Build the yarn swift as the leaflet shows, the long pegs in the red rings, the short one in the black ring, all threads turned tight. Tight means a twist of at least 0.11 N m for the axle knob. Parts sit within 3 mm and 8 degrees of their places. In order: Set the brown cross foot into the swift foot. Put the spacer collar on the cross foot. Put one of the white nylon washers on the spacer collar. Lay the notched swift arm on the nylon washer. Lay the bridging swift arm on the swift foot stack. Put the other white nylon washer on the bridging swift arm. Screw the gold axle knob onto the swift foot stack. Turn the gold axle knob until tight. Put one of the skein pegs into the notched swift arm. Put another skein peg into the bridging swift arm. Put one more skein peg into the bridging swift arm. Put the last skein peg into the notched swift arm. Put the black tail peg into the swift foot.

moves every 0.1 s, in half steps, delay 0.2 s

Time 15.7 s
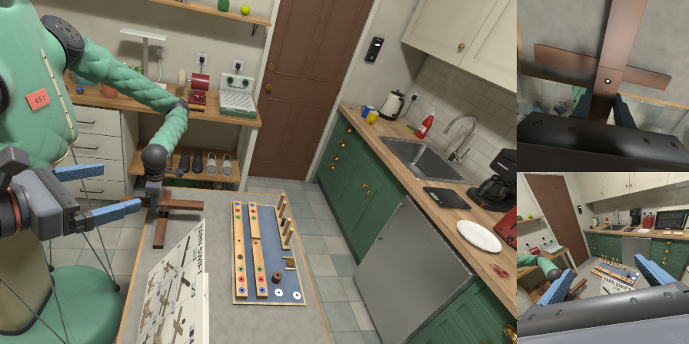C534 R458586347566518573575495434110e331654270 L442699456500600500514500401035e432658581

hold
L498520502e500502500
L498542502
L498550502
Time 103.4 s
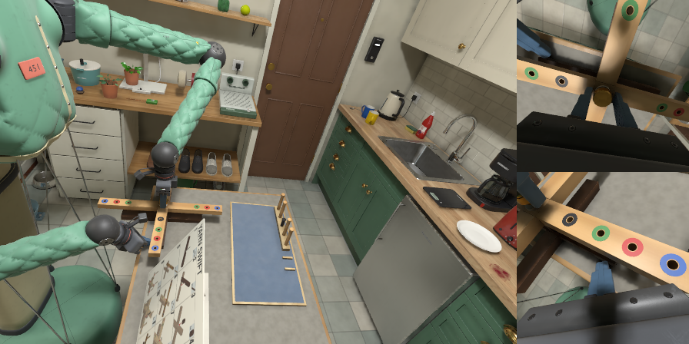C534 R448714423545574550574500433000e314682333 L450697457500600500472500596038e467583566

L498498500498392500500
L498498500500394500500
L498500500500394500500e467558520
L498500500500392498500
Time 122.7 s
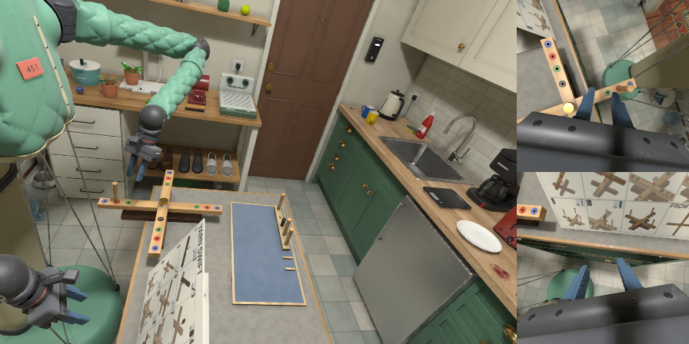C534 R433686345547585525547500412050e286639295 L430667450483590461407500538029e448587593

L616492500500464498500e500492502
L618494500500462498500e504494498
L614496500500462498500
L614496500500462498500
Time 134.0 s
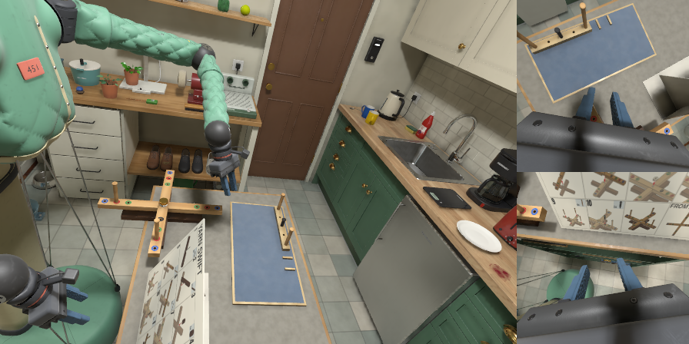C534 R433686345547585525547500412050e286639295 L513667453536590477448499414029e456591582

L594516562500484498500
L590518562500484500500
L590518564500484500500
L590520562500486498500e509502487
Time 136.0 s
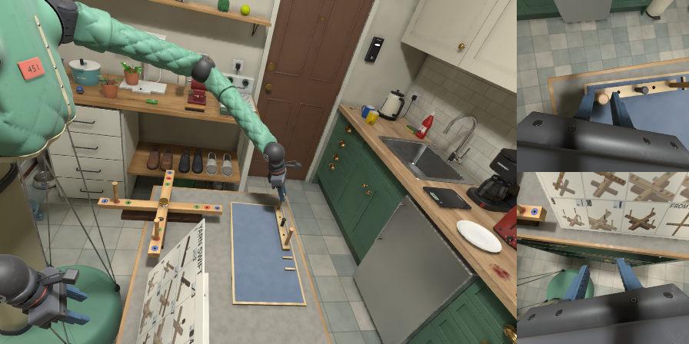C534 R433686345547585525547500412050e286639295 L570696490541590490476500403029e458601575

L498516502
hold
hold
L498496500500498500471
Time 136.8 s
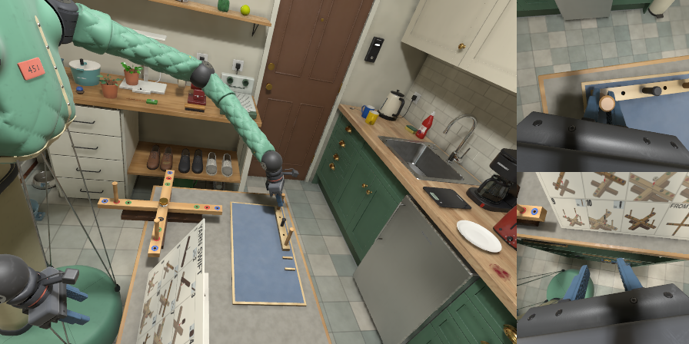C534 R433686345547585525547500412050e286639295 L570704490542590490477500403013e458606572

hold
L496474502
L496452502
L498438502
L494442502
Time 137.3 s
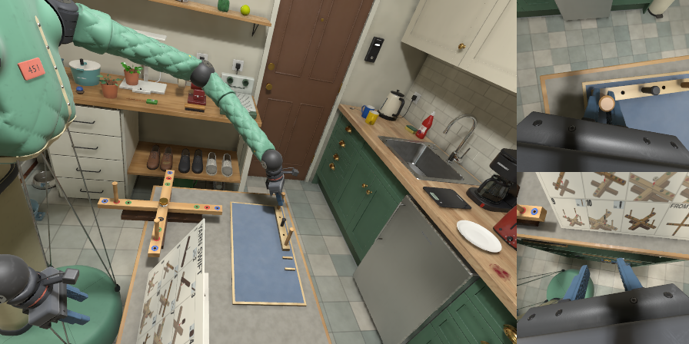C534 R433686345547585525547500412050e286639295 L570703490542590490477500403013e458605572

L480440503500502500500
L458444505500506500500e490470531
L428454507500510500500e479470546
L406466508498510500500
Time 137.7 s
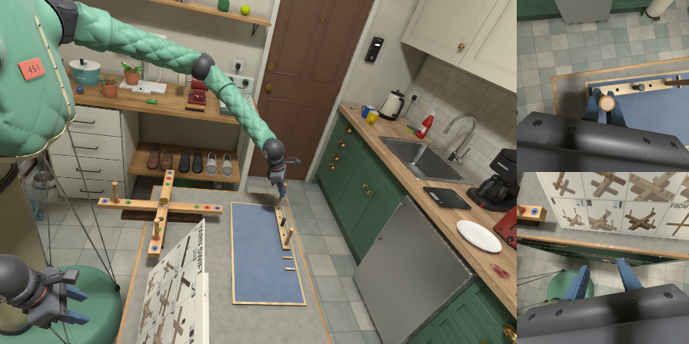C534 R433686345547585525547500412050e286639295 L567689490542590490476500403013e457599577

L394478509498512502500
L392484509500514502500
L388488509500514502500e457488553
L388492509500514500500e455490551
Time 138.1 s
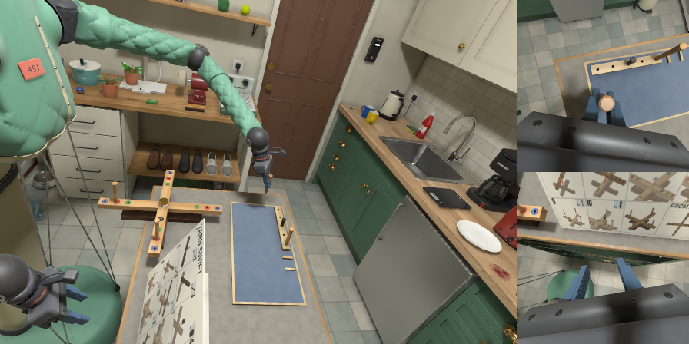C534 R433686345547585525547500412050e286639295 L551683491541590487469500405013e449594589

L388492509500514500500e453494549
L386496510500514502500e451498547
L388498509500514502500e453498543
L388498509500514500500e453498541
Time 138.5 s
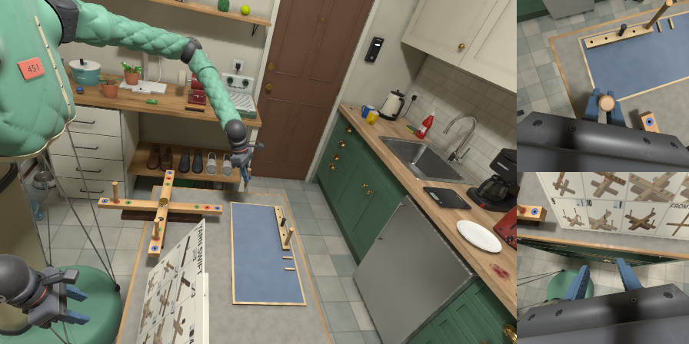C534 R433686345547585525547500412050e286639295 L528681493540590483460501408013e438592601

L390498507498514500500e453496539
L390500507498512502500e452498537
L388500509500512502500e450500535
L390502509500514500500e450500533
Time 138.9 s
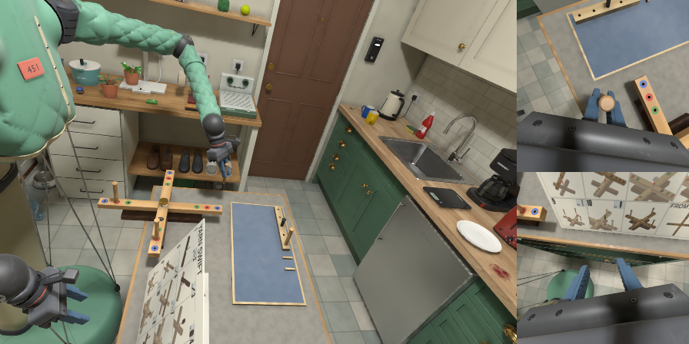C534 R433686345547585525547500412050e286639295 L505680494538590479451500413013e427591611

L388502507500514500500e448500534
L392504507500514500500e452500529
L390506507500514500500
L388508509500514502500
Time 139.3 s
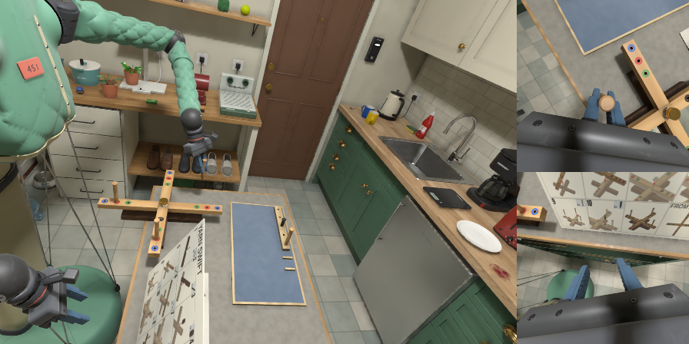C534 R433686345547585525547500412050e286639295 L479681495535590475442500419013e416591618

L392508509500512502500e448504526
L398510507500512500500e453502521
L420512503500510500500e465504516
L444512504500508500500e475506510
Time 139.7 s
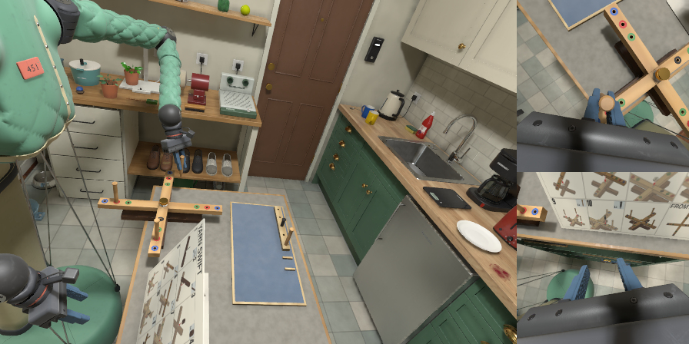C534 R433686345547585525547500412050e286639295 L456683497532590472435500424013e404592624

L472508502e488502505
L490500499
hold
hold
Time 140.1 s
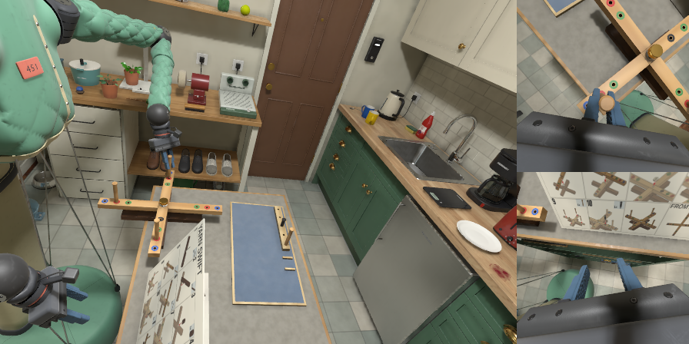C534 R433686345547585525547499412050e287639295 L446685497531590471431500428013e398593627

hold
hold
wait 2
L498498500
hold
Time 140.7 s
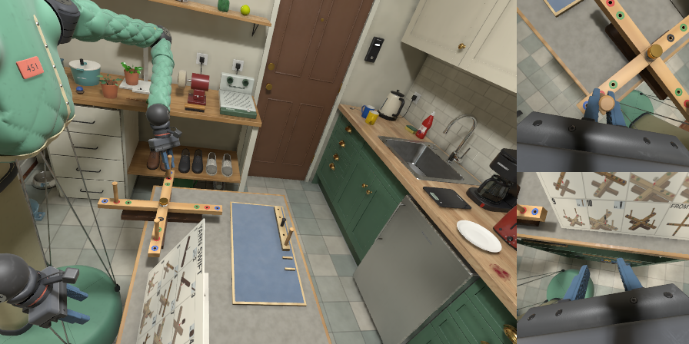C534 R433686345547585525547500412050e287639295 L446685497531590471431500428013e398593627

hold
L498508500
L496516500
L496518500
L498514500
L498516500
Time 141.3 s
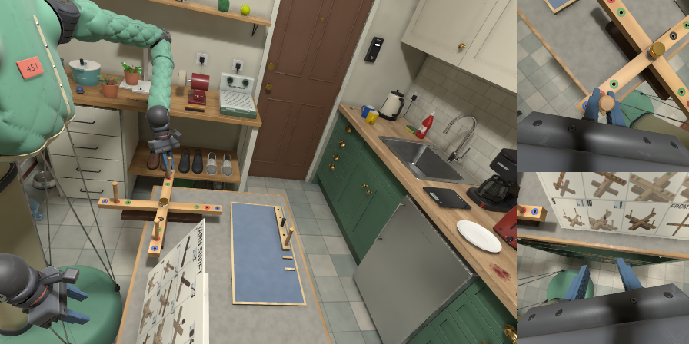C534 R433686345547585525547500412050e287639295 L446688497531590471431500428013e398594627

L498516500
L498510500
hold
hold
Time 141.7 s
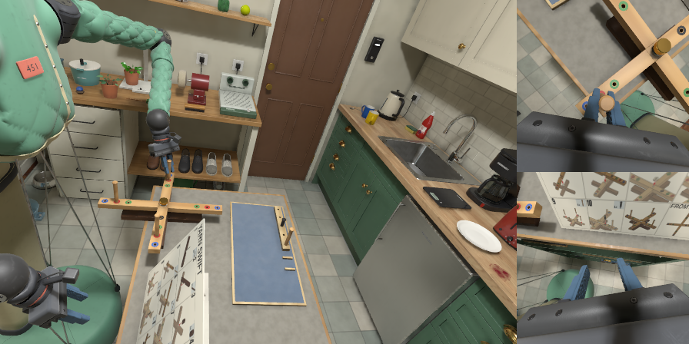C534 R433686345547585525547500412050e287639295 L446691497531590470431500427013e398596626

L498486500
L498474500
L498468500
L498472500e504482504
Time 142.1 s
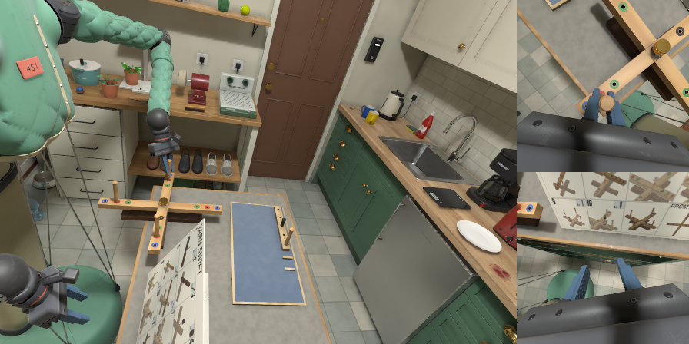C534 R433686345547585525547500412050e287639295 L446690497531590470431500428013e397595626

L498482500
hold
L498496498
hold
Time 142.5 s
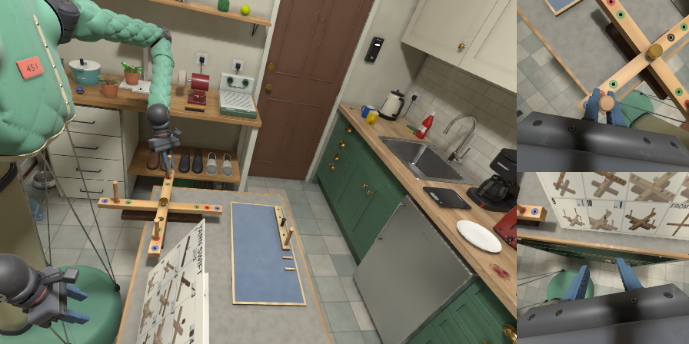C534 R433686345547585525547500412050e287639295 L446685497531590471431500428013e397592627

hold
L498498500
hold
hold
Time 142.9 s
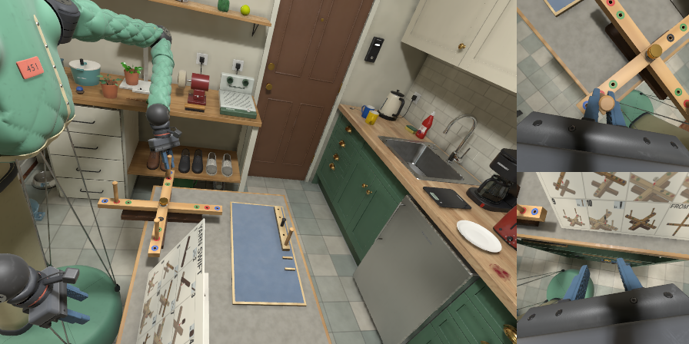C534 R433686345547585525547500412050e287639295 L446685497531590471431500428013e398592627

hold
hold
L498506500
L498514500
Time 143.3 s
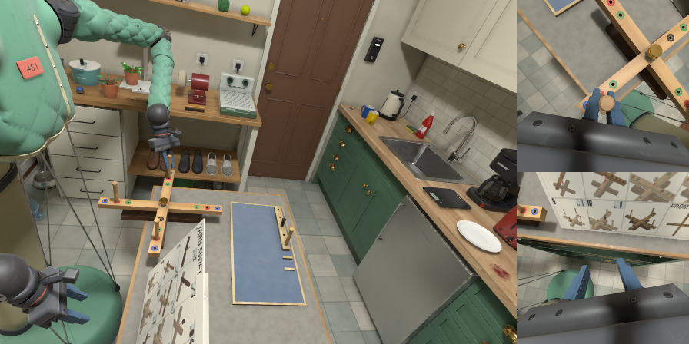C534 R433686345547585525547500412050e287639295 L446685497531590471431500428013e398592627

L498518500
L500516500
L498516500
L498516500
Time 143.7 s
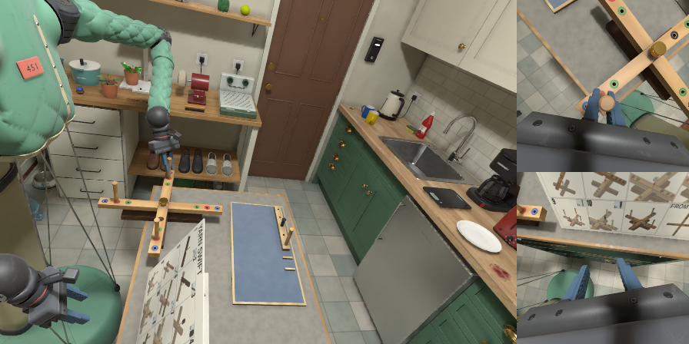C534 R433686345547585525547500412050e287639295 L446688497531590471431500428013e398594627

L498510500
hold
hold
L498486500
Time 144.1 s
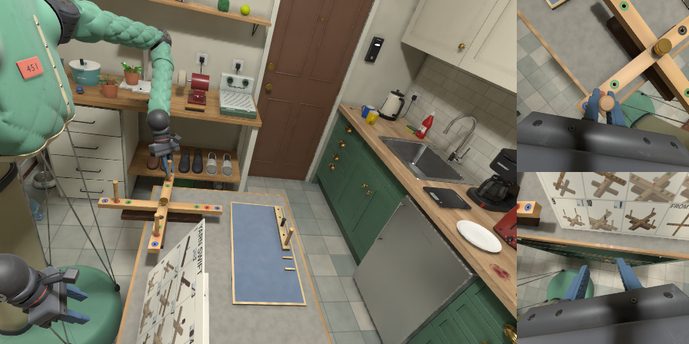C534 R433686345547585525547500412050e287639295 L446691497531590470431500427013e398596626

L498474500
L498468500
L498472500
L496480498
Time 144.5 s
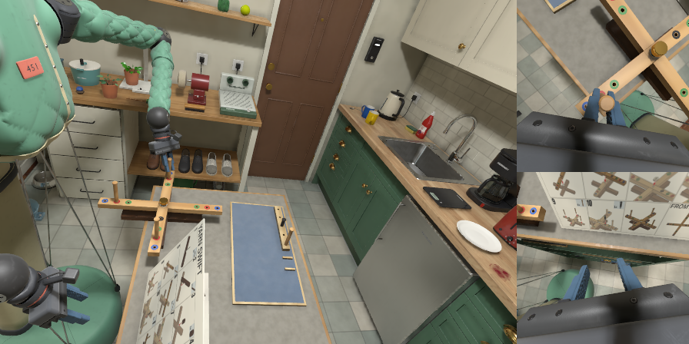C534 R433686345547585525547500412050e287639295 L446688497531590470431500428013e397595626

hold
L498498500
hold
hold
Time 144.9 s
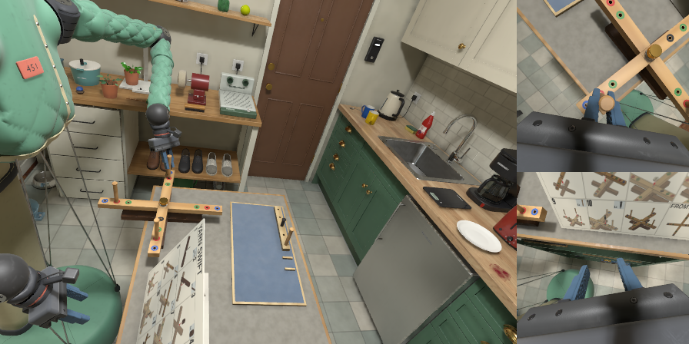C534 R433686345547585525547500412050e287639295 L446685497531590471431500428013e397593627

hold
L498506500e508498497
L500514500
L500518500
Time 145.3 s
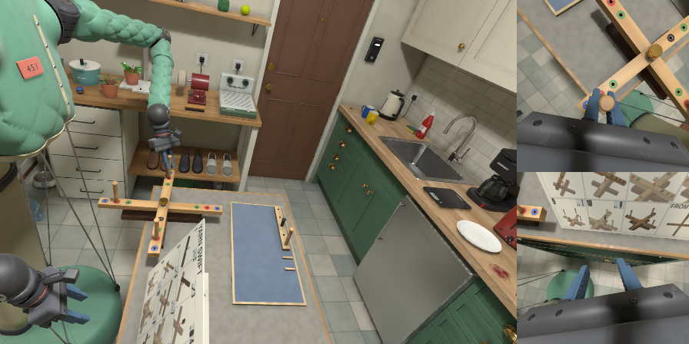C534 R433686345547585525547500412050e287639295 L446685497531590471431500428013e397593627

L498516500
L498516500
L498516500
L498510500
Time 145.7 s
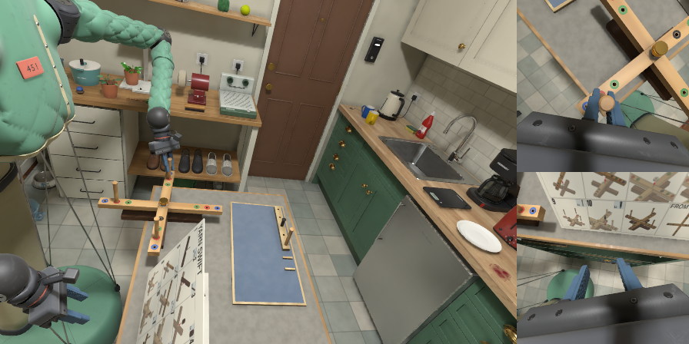C534 R433686345547585525547500412050e287639295 L446689497531590471431500428013e398594626

hold
hold
L498486500
L498474500
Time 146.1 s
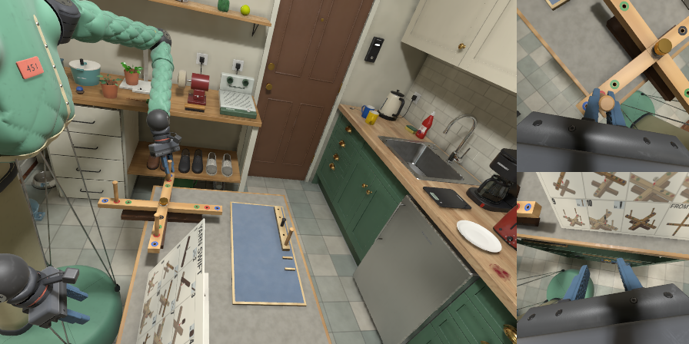C534 R433686345547585525547500412050e287639295 L446691497531590470431500428013e398596626

L498468500
L498470500
L498480500
hold
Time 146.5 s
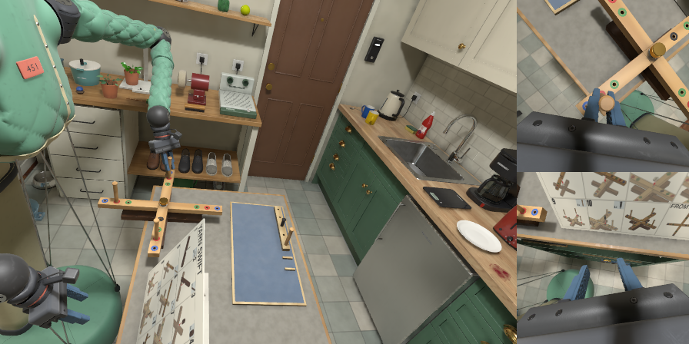C534 R433686345547585525547500412050e287639295 L447686497531590471431500428013e397594627

hold
L498498498
hold
hold
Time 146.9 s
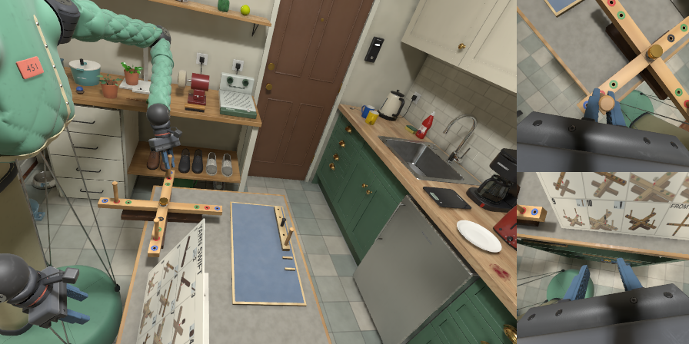C534 R433686345547585525547500412050e287639295 L447685498531590471431500428013e397593627

hold
L498498498
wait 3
L498506500e508498497
L498514500
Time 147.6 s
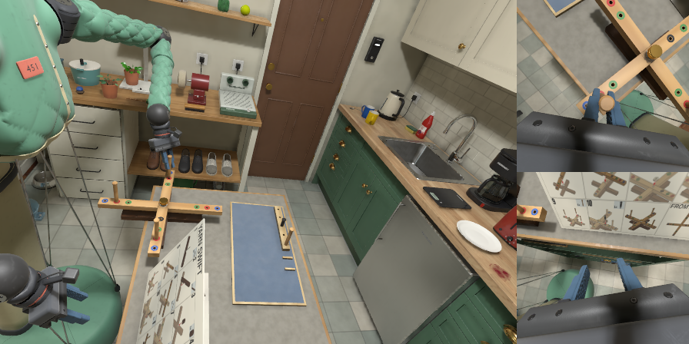C534 R433686345547585525547500412050e287639295 L447685497531590471431500428013e397593627

L498518500
L498516500
L498516500
L498516500
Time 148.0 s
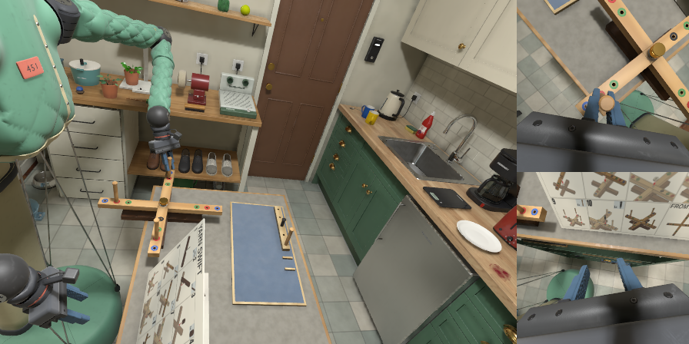C534 R433686345547585525547500412050e287639295 L447687497531590471431500427013e398594626

hold
L498502498
hold
hold
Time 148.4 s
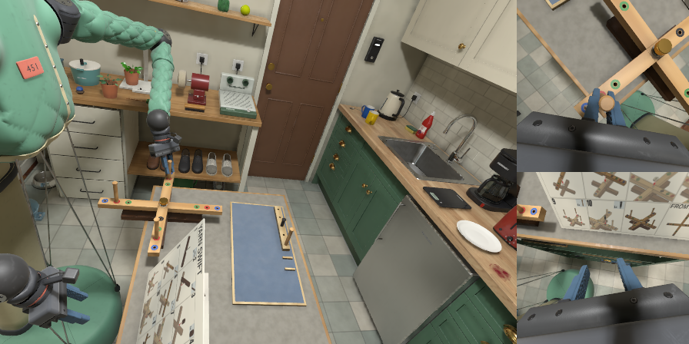C534 R433686345547585525547500412050e287639295 L447691497531590471431500427013e398596626

L498496500
hold
L494496500
L492496499
L492496499
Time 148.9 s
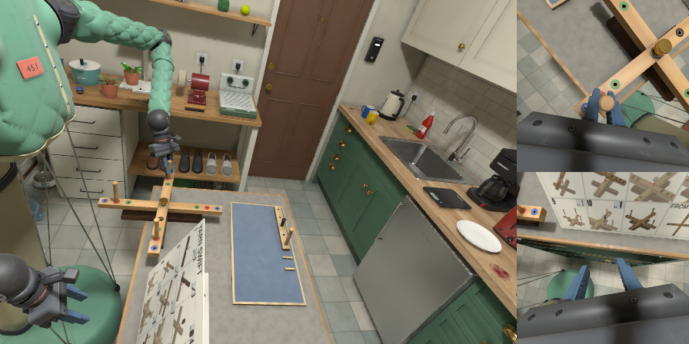C534 R433686345547585525547500412050e287639295 L447691497531590471431500427013e398596626

L494498498500500500516
hold
L498498500
hold
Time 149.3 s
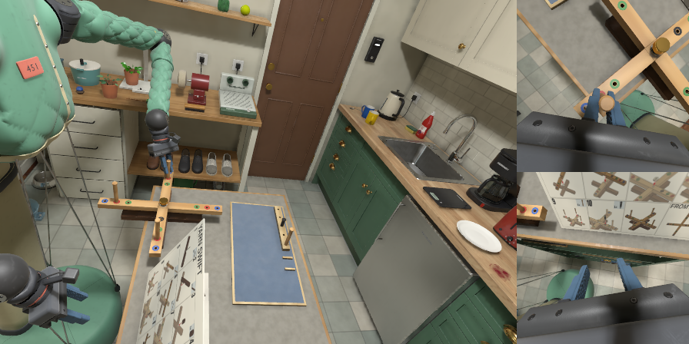C534 R433686345547585525547500412050e287639295 L445691497531590471431500428014e398596626

hold
hold
L498472500
L498446500e499472508
L498430500e499464510
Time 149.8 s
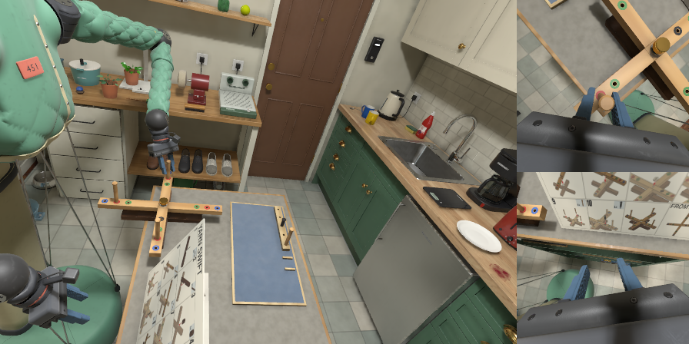C534 R433686345547585525547500412050e287639295 L445691497531590471431500428029e398596626

L502428498e501466508
L525428490500498500500e518472497
L553436478e541478487
L580446467500496500500e568484471
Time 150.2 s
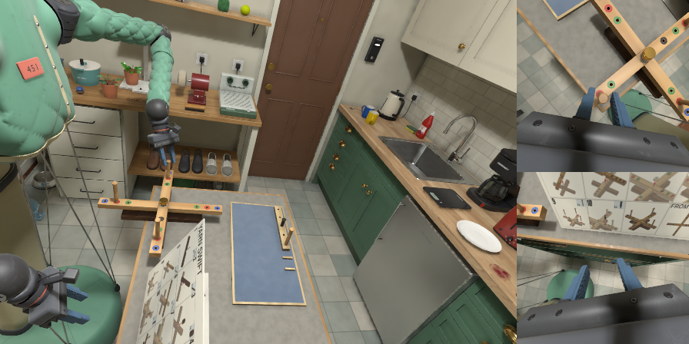C534 R433686345547585525547500412050e287640295 L445680497531590471431500427029e397590628

L594460460500494500497e580490465
L599472455500494500500e587496452
L601482453500494500500e585502450
L599486453500494500500e583502446
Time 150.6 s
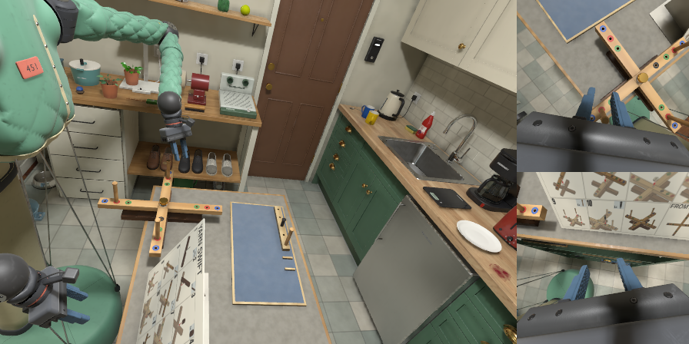C534 R433686345547585525547499412050e287639295 L458668492532590471433500426029e409586623

L597492455500492498500e578502445
L599496455500492498500
L599500453500494498500
L601502451500494498500e570510437
